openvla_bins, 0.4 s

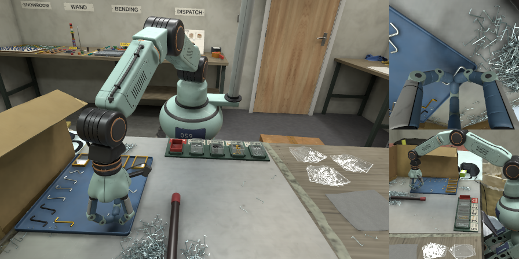R -198 224 574, -4 91 40, 7 40 -91, 2, tips 0 -10 132, 7 5 133, -7 5 133. Base. Camera 488, 4 -89 -45

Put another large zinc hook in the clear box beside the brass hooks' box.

185 93 154 133 79 104 0 128 128 128 128 128 128 128 128 128 128 128 128
